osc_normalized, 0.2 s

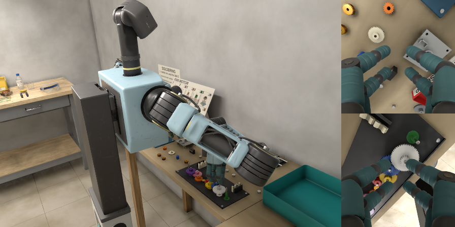R 293 -137 73, 0 0 -100, -76 -65 0, 20, tips 19 -18 131, 19 19 131, -19 15 130, -19 -15 129. L 337 277 92, 0 0 -100, 76 65 0, 20, tips 18 18 131, 19 -18 131, -19 -18 131, -19 18 131. Base. Camera -250 -930 727, 39 85 -36, 89 -45 -8

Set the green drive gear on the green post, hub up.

[0.285, 0.049, 0.016, 0.001, -0.001, 0.030, 0.64, 0.000, 0.000, 0.000, 0.000, 0.000, 0.000, 0.000, 0.007, 0.003, 0.000, 0.000, 0.000, 0.000, 0.000, 0.000, 0.000, 0.000, 0.000, 0.63, 0.000, 0.000, 0.000, 0.000, 0.000, 0.000, 0.000, 0.000, 0.000, 0.000, 0.000, 0.000, 0.000, 0.000, 0.000]
